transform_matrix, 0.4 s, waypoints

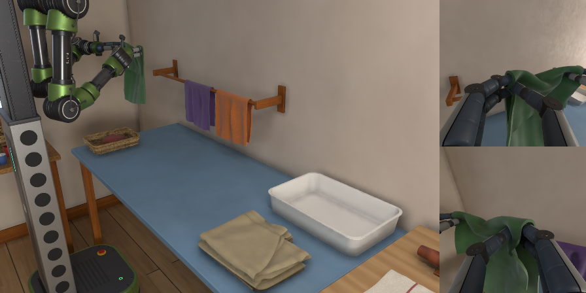R 448 40 546, 86 51 0, 51 -86 0, 0, tips 0 -7 146, 12 3 148, -12 5 147. L 448 227 546, 89 -46 0, -46 -89 0, 0, tips 0 4 141, 12 -6 144, -12 -6 144. Base. Camera -347 -1719 811, 54 75 -38, 81 -59 -3
right matrix: 0.003 0.506 0.863 0.448 -0.001 -0.863 0.506 0.040 1.000 -0.002 -0.003 0.546; gripper: 0.000; thumb: 0.000 -0.007 0.146; index: 0.012 0.003 0.148; middle: -0.012 0.005 0.147
left matrix: 0.003 -0.456 0.890 0.448 0.000 -0.890 -0.456 0.227 1.000 0.001 -0.002 0.546; gripper: 0.000; thumb: 0.000 0.004 0.141; index: 0.012 -0.006 0.144; middle: -0.012 -0.006 0.144
base: 0.000 0.000 0.000

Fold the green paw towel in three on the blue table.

right matrix: 0.003 0.507 0.862 0.448 -0.002 -0.862 0.507 0.039 1.000 -0.003 -0.002 0.546; thumb: 0.000 0.023 0.127; index: 0.012 -0.022 0.133; middle: -0.012 -0.019 0.133
left matrix: 0.003 -0.455 0.891 0.448 -0.001 -0.891 -0.455 0.226 1.000 0.000 -0.003 0.546; thumb: 0.000 -0.014 0.130; index: 0.012 0.009 0.137; middle: -0.012 0.011 0.136
base: -0.003 -0.098 0.001
